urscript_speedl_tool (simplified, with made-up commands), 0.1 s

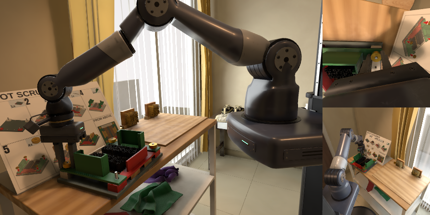R -289 262 543, -1 100 0, -99 -1 13, 27. Base. Camera 314, -1 20 98, 100 6 0

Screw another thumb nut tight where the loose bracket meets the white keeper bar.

speedl(in_tool([0.000, 0.003, 0.003, 0.00, 0.00, 0.00]), a=5)
rq_move(157)
set_base([0.000, 0.000, 0.00])
